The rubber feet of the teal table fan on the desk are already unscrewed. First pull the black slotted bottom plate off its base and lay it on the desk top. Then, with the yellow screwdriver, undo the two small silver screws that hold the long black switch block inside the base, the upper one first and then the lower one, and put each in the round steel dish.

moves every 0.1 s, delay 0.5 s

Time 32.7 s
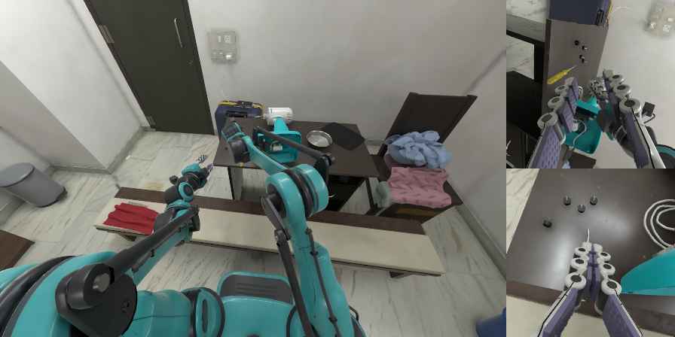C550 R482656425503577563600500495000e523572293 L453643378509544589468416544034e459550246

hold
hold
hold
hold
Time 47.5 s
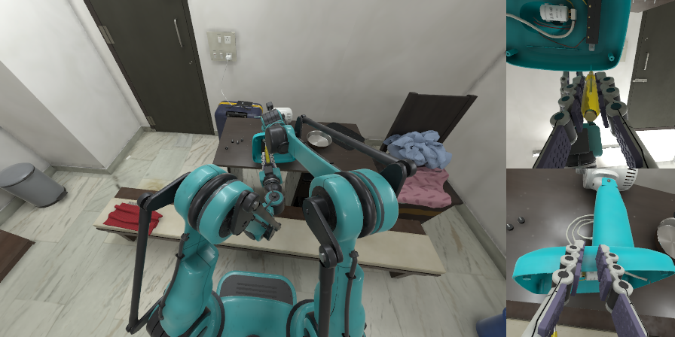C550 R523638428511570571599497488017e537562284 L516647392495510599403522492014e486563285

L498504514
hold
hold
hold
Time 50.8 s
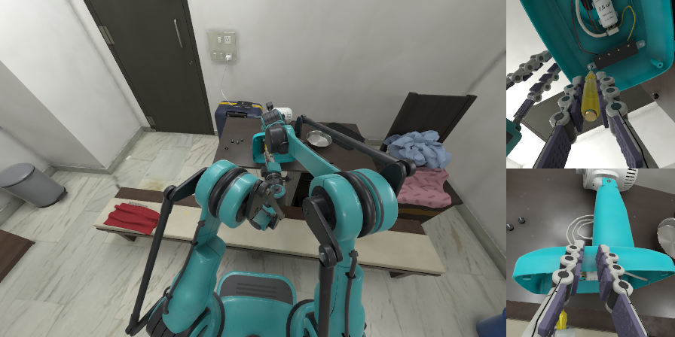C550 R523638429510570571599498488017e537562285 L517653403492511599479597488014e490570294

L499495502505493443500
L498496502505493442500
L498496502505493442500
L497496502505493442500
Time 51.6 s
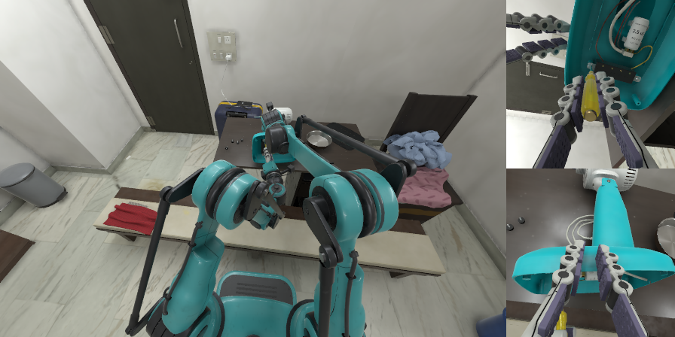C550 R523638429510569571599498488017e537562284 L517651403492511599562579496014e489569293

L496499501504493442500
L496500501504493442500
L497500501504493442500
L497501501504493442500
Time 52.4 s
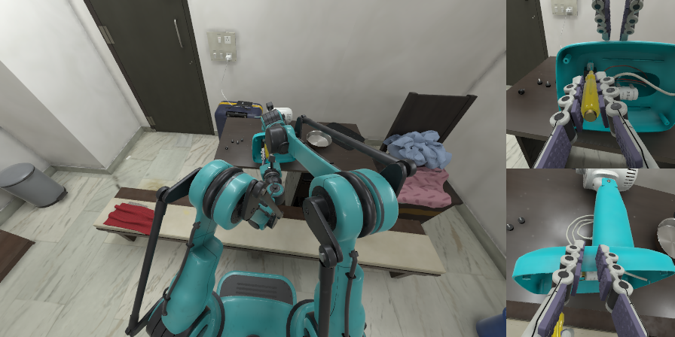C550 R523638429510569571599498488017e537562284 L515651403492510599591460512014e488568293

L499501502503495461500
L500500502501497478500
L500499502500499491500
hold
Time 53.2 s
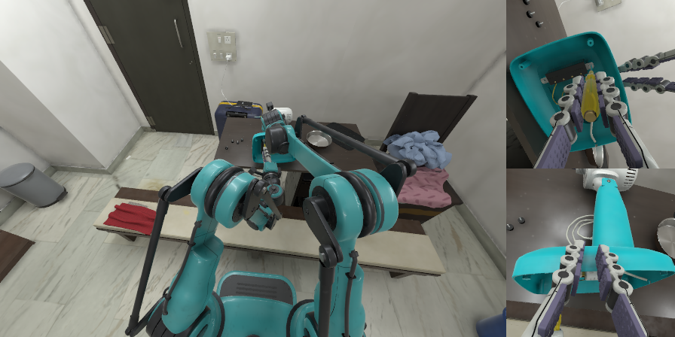C550 R523638429510569571599498488017e537562285 L514652403491510599508401511014e488569293

L500499498498502518500
L500498498497504536500
L501496499496505549500
L501496499496506555500
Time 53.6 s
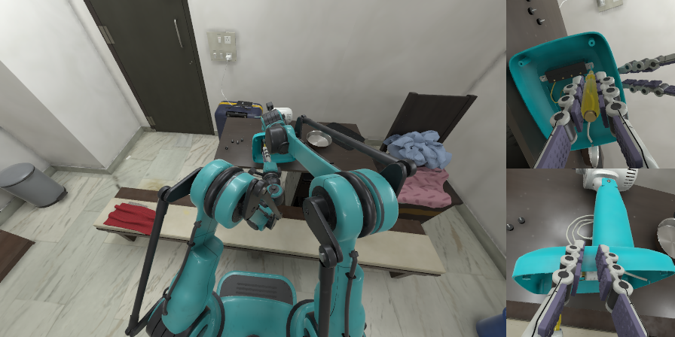C550 R523638429510569571599498488017e537562285 L514652403491510599506401511014e488569293

L502496500496506557500
L502497500496507558500
L502497500495507558500
L502497499495506558500
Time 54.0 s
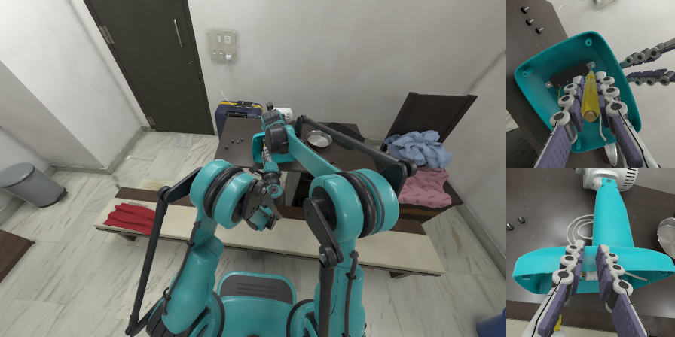C550 R523638428511570571599498488017e537562284 L514652402491511599529405513014e488569293

L502498499495506558500
L503498499496506558500
L503499500496507558500
L503499500496507558500
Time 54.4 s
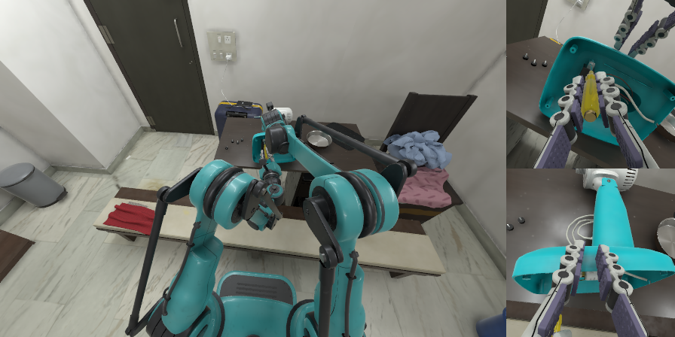C550 R523638428511570571599498488017e537562284 L515651402492510599581443513014e488568293

L502500500495506558500
L502500499495506558500
L502500499495506558500
L502500499496506558500
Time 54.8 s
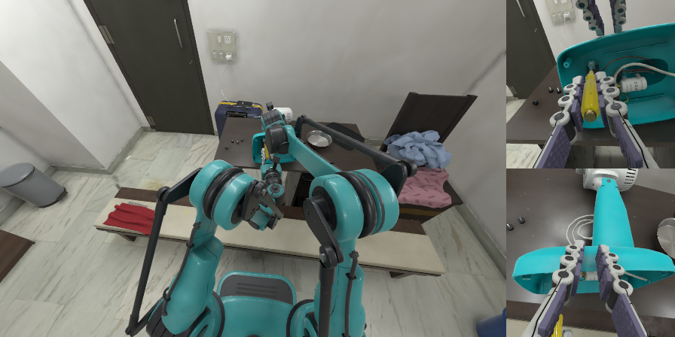C550 R523638428511570571599498488017e537562284 L516651402491511599599506508014e488568292

L501501499496507558500
L501501499496507558500
L500501499495506558500
L500501500496506555500
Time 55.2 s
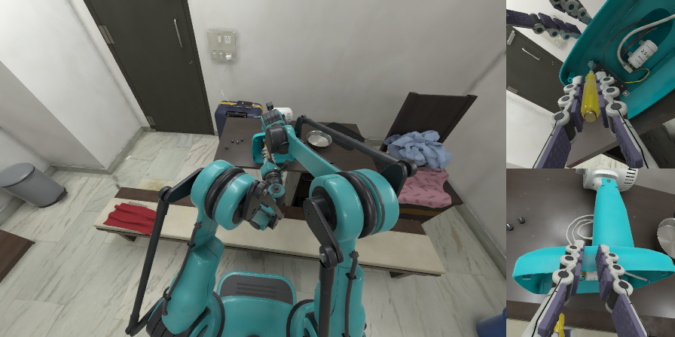C550 R523638428511570571599498488017e537562284 L517651402491511599575567499014e489568292

L500501501497504540500
L499500502499502519500
L499498502501499490500
L499497502502496466500
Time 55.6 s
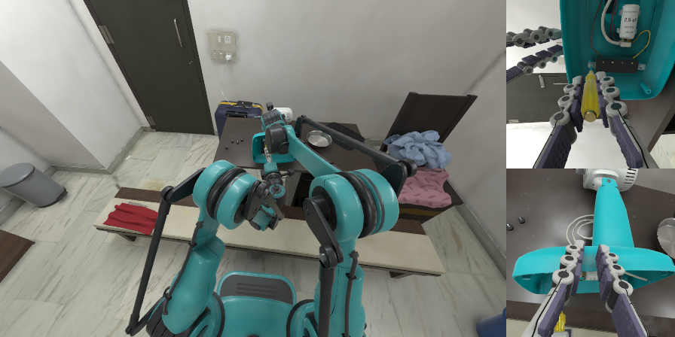C550 R523638428511570571599498488017e537562284 L517652402492511599509599490014e490569293

L499496502504494451500
L499496502505493444500
L499496502505493442500
L498496502505493441500
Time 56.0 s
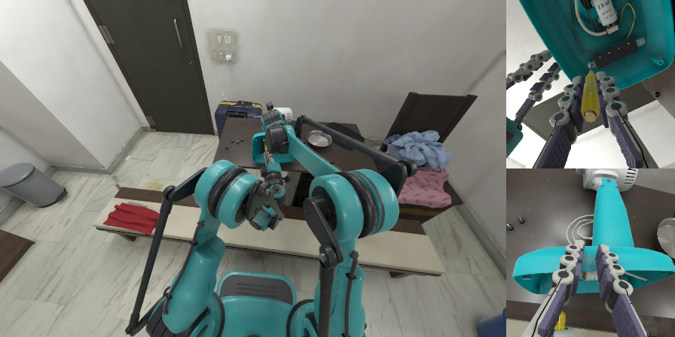C550 R523638428510569571599498488017e537562284 L517653402492511599480597488014e490570293

L497497502505493441500
L497497501505493440500
L496497501505493440500
L496498501505493440500
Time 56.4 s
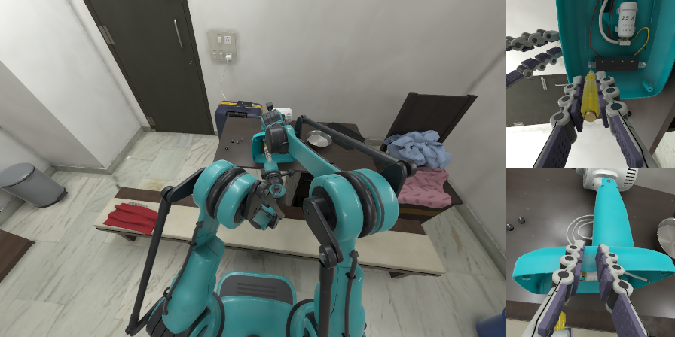C550 R523638429510569571599498488017e537562284 L517652403491511599536593493014e489569293

L496498501505493441500
L496499501504493441500
L496499501504493441500
L496500501504493440500
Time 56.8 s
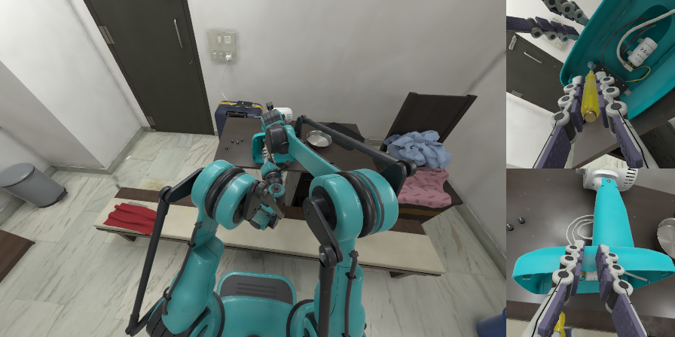C550 R523638429510569571599498488017e537562284 L517651403492511599586551502014e489569293

L497500501504493440500
L497501501504493440500
L497501501504493440500
L498502501504493440500
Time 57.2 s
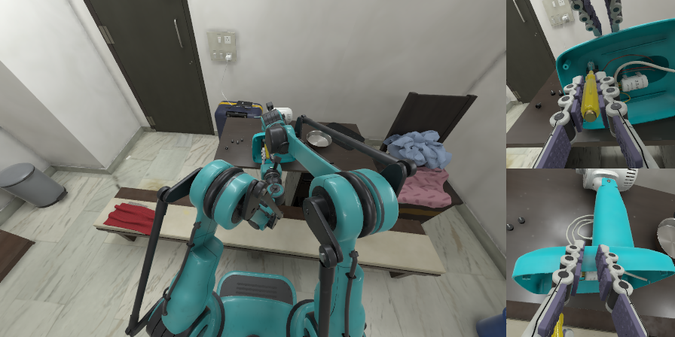C550 R523638429510569571599498488017e537562284 L516651403492511599600495509014e488568293

L498502502504493441500
L499502502504493444500
L499501502503495459500
hold
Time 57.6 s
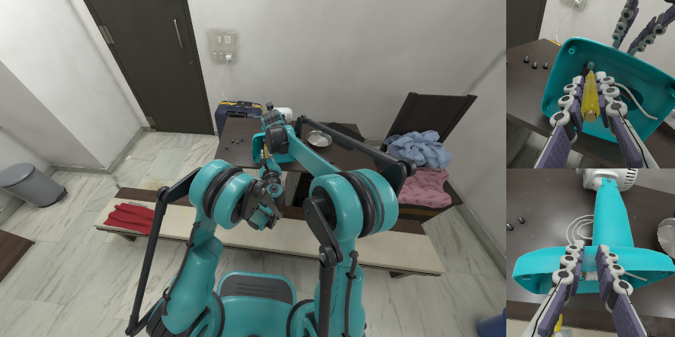C550 R523638429510569571599498488017e537562284 L515651402492511599574434513014e488568293

hold
hold
hold
L499499502500500498500
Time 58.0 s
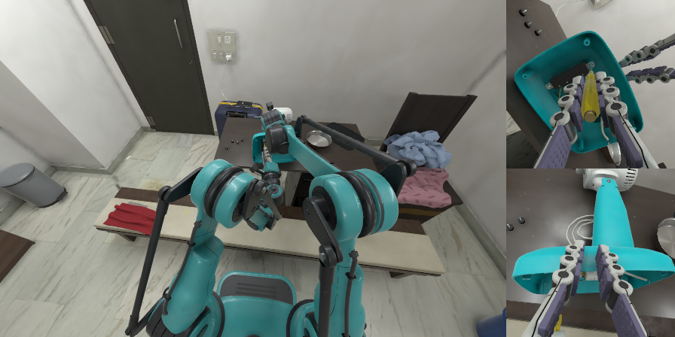C550 R523638429510569571599498488017e537562285 L515652402491510599514402511014e489569294

hold
hold
hold
L500499500
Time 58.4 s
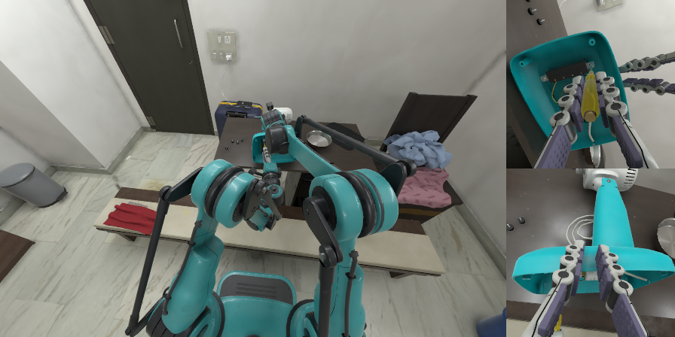C550 R523638429510569571599498488017e537562285 L515652402491510599507401511014e489569294

L500499498499500502500
L500498498498502518500
L500497498497504535500
L501496499496505549500
L501496500496506555500
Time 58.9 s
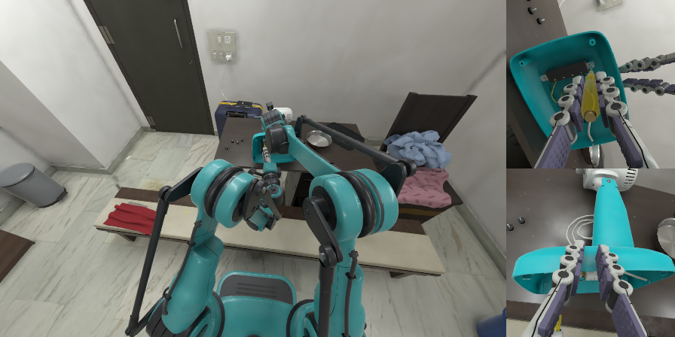C550 R523638429510569571599498488017e537562285 L514652402492510599506401511014e488569294

L502496500496506557500
L502496500496507558500
L502497499496506558500
L502497499495506558500
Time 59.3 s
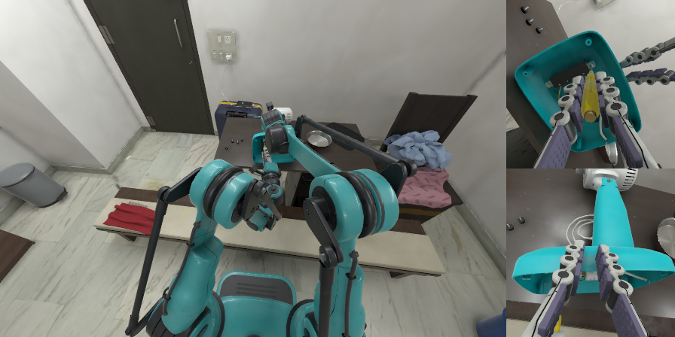C550 R523638428511570571599498488017e537562284 L515652402492511599537408513014e488568293

L502498499495506558500
L503498500495506558500
L503499500496507558500
L503499500496507558500
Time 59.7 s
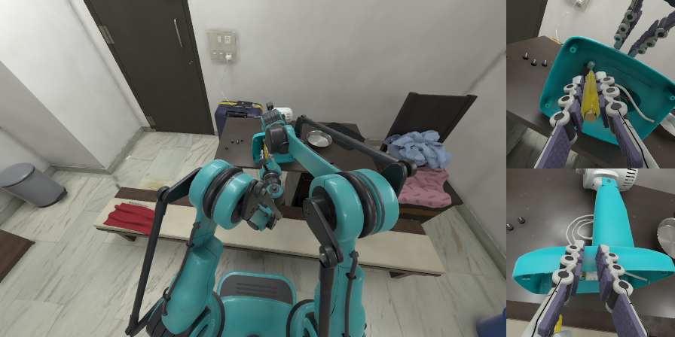C550 R523638428511570571599498488017e537562284 L515651402492511599581443513014e488568292

L502500499496507558500
L502500499495506558500
L502500499495506558500
L502500499495506558500
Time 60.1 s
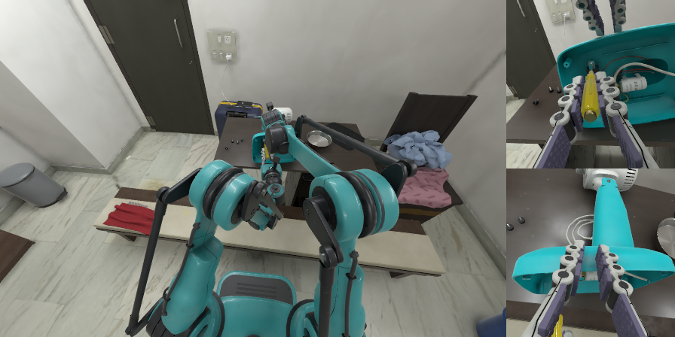C550 R523638428511570571599498488017e537562284 L516651402491511599599506508014e488568292

L501501499496506558500
L500501499496506558500
L500501500496506558500
L500501500496506555500
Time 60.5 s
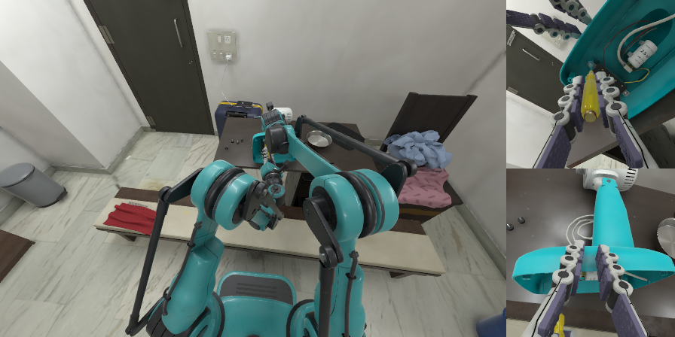C550 R523638428511570571599498488017e537562284 L517651402492511599574567499014e489568292

L500501501497505539500
L499500502498502519500
L499498502500499490500
L500497502502496467500
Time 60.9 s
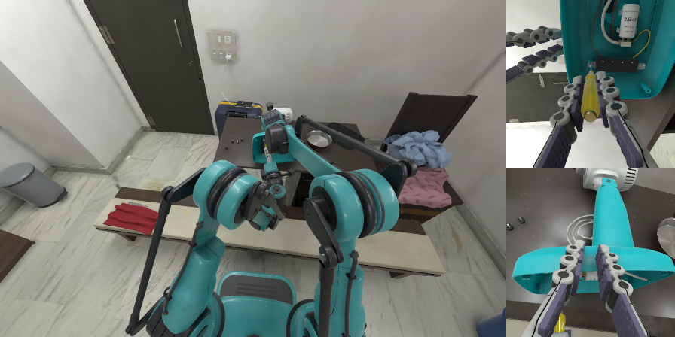C550 R523638428511570571599498488017e537562284 L517652402491511599517598491014e490569293

L499497502504494451500
L499496502505494444500
L498496502505494441500
L498496502505493441500
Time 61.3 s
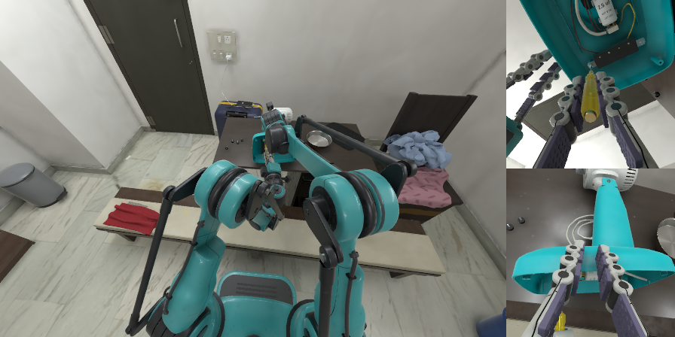C550 R523638428510570571599498488017e537562284 L517653402492511599477597488014e490570293

L498497502505493441500
L497497501505493441500
L497497501505493440500
L496498501505493440500
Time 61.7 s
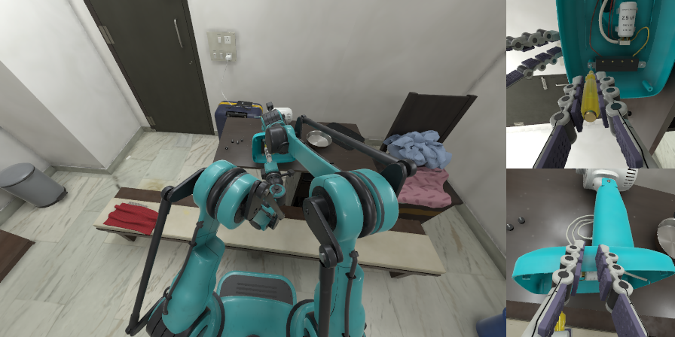C550 R523638429510569571599498488017e537562284 L517652402492511599529596492014e489569293

L497498501504493440500
L496499501504493440500
L496499501504493440500
L497500501504493441500
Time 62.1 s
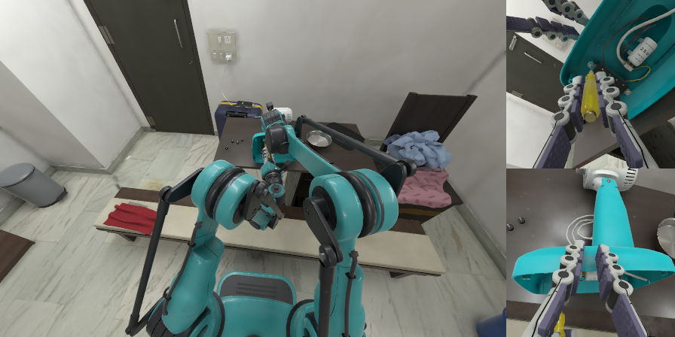C550 R523638429510569571599498488017e537562284 L517651403492511599581558501014e489569293

L497500501504493441500
L497501501504493441500
L497501501504493440500
L498502501504493440500
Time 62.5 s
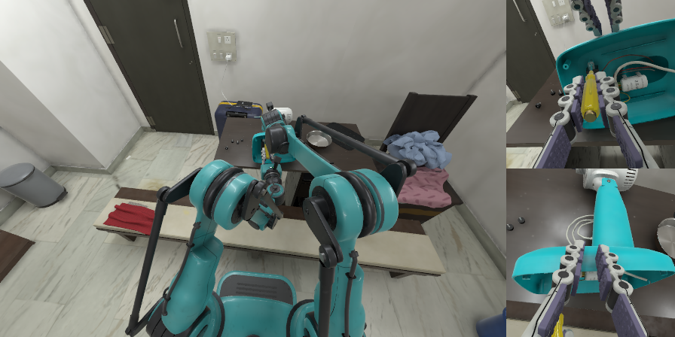C550 R523638429510569571599498488017e537562284 L516651402492511599599486509014e488568293

L498502501504493440500
L499502502504494443500
L499501502503495459500
hold
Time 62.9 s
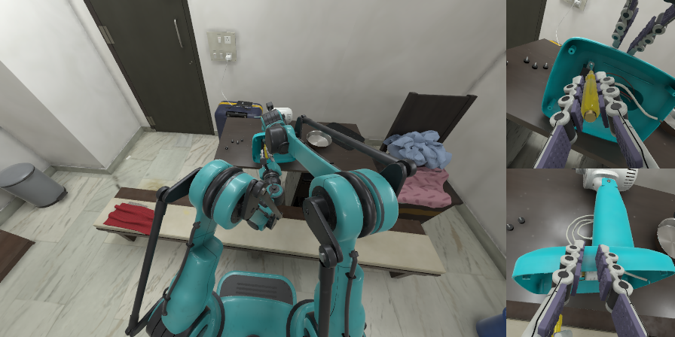C550 R523638429510569571599498488017e537562284 L515651402492510599569428513014e488568293

L499500502500499490500
hold
L499499502
hold
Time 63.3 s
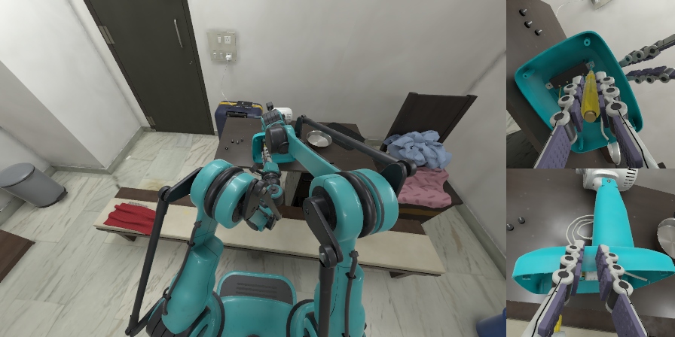C550 R523638429510569571599498488017e537562284 L515652402492510599514402511014e488569293

L500499501
L500499499
L500499498499501510500
L500498498498503529500
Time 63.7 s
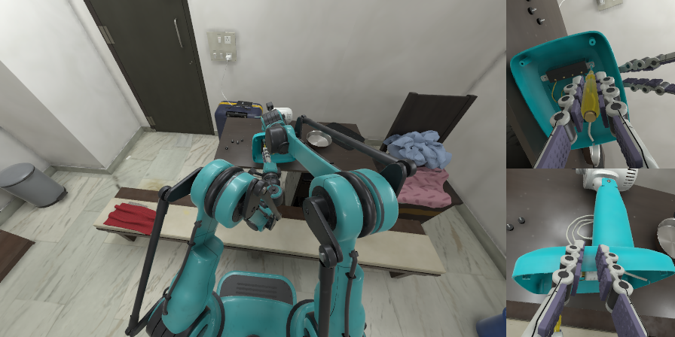C550 R523638429510569571599498488017e537562285 L514652402492510599506401511014e488569294

L501497499497505547500
L501496499496506558500
L502496499495507562500
L502496499495507563500
L502497500495507564500
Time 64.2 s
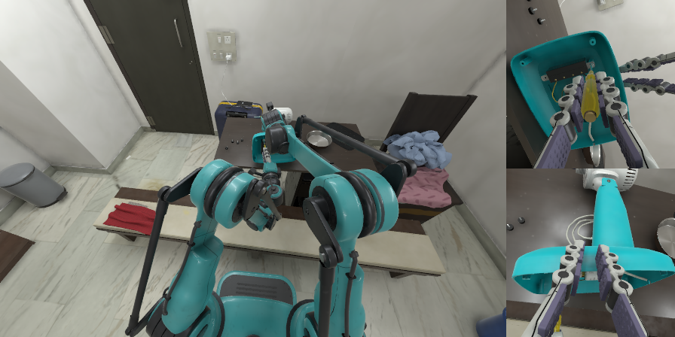C550 R523638429511570571599498488017e537562284 L514652402492511599508401512014e488569293

L502497500495507564500
L503498500495507564500
L503498500495507564500
L503499499495507564500
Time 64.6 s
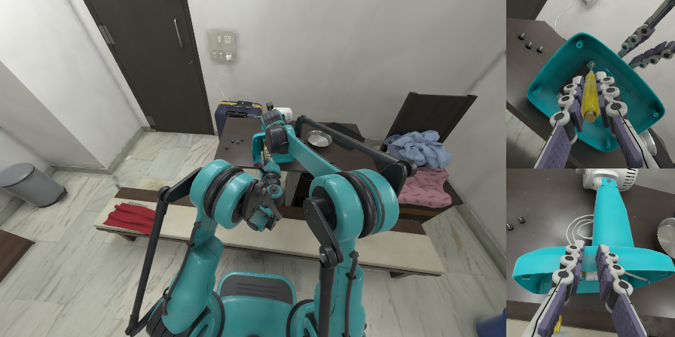C550 R523638428511570571599498488017e537562284 L515652402492511599562423514014e488568293

L503499499495507564500
L502500499495507564500
L502500500495507563500
L501501500495507563500
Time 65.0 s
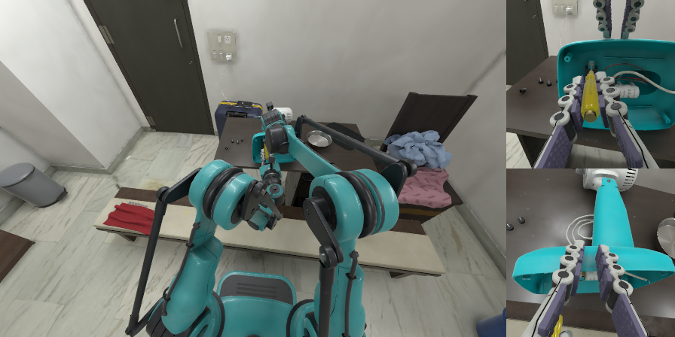C550 R523638428511570571599498488017e537562284 L516651402492511599599494509014e488568292

L501501499495507564500
L501501499496507564500
L500501499496507564500
L500501500496506553500
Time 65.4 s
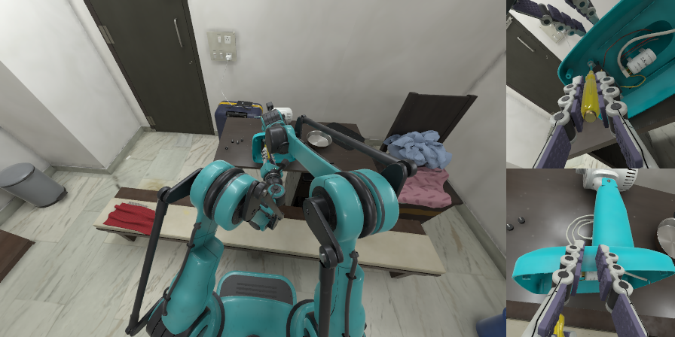C550 R523638428511570571599498488017e537562284 L517651402492511599578563500014e489568292

L500500502497504533500
L500499502499500505500
L500497502502497475500
L499497502504495453500
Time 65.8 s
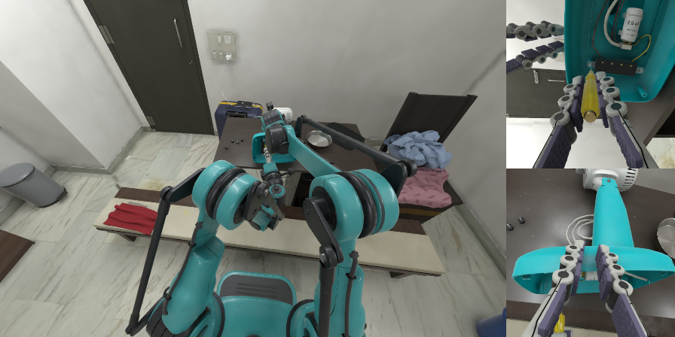C550 R523638428511570571599498488017e537562284 L517652402491511599516598491014e490569293

L499496502505494441500
L498496502506493437500
L498496502505493435500
L497497502505492435500
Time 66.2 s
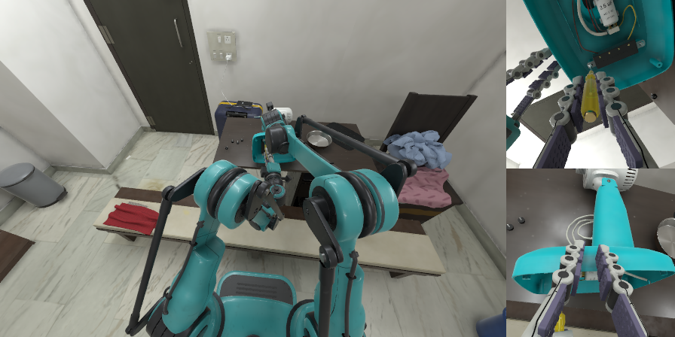C550 R523638428510569571599498488017e537562284 L517652402492511599481597488014e490569293

L497497502505492435500
L496498501505492435500
L496498501505492435500
L496499501505492435500
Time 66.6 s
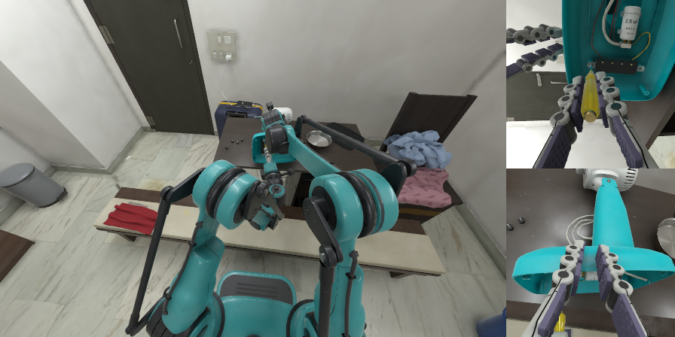C550 R523638429510569571599498488017e537562284 L517652402492511599546589494014e489569293

L496499501505492434500
L496500501505492434500
L496500501505493434500
L497501501505493435500
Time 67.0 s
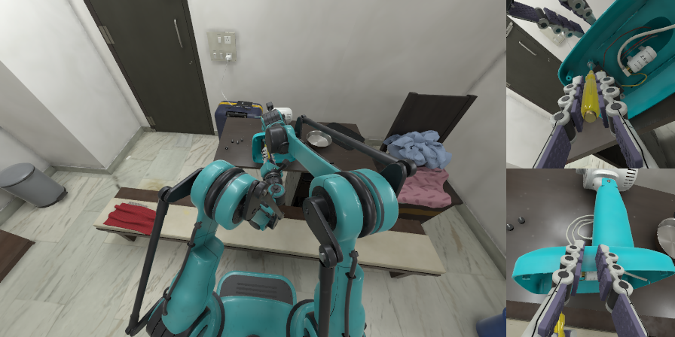C550 R523638429510569571599498488017e537562285 L516651402492511599590544503014e489568293

L497501501505493435500
L498501502505492435500
L498502502504492435500
L499501502503494445500
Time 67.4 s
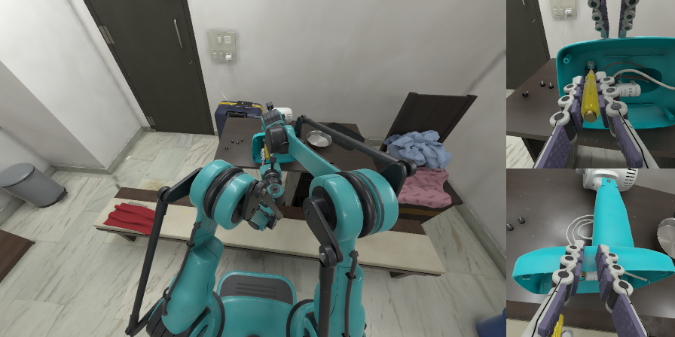C550 R523638429510569571599498488017e537562284 L515651402492511599596473511014e488568293

L499501502502496465500
hold
L499500502500499493500
hold
